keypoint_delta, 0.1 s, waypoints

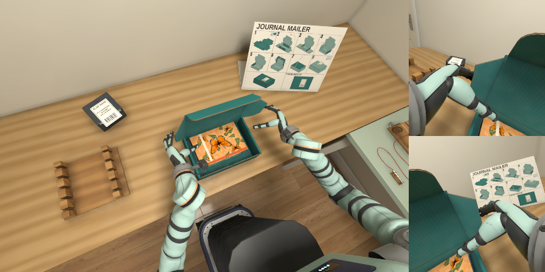R 263 598 328, -79 51 35, 39 -2 92, 81, tips 13 -11 103, 18 89 104, 4 89 105. L -20 597 219, 35 51 79, 91 2 -42, 81, tips 13 11 103, 18 -89 104, 4 -90 105. Base. Camera 774, 8 93 37, 100 -9 0

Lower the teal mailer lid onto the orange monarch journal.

R544493549517513447467507461t501500500i499499500m500500500 L438493506523513451549507493t500500500i500499500m500501500 B500499500
